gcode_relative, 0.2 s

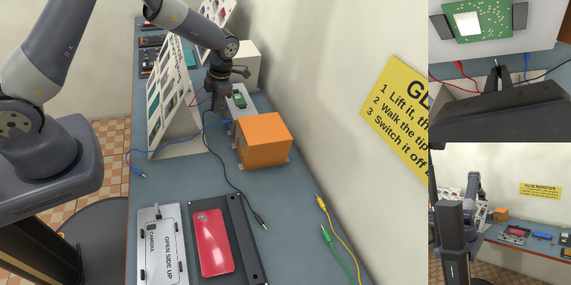R 568 28 59, -11 0 -99, -8 -100 0, 10. Base. Camera 266 -560 602, 30 60 -74, 89 -45 0

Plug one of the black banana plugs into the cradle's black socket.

G91 G1 X2.0 Y8.9 Z-5.8 A-0.4 B-3.9 C-5.0 S0.0
